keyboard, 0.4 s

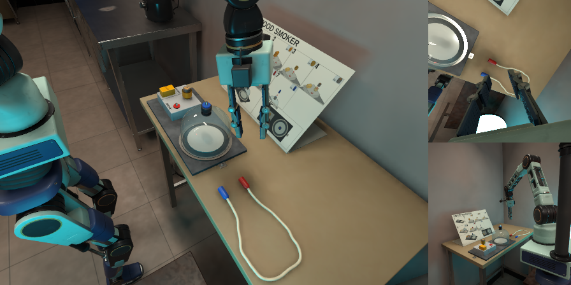R 99 369 382, 20 97 -13, 94 -23 -25, 42. Base. Camera 586, 3 74 67, 100 -4 0

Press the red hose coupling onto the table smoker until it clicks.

> d4 f33 s6 i3 q16 j4
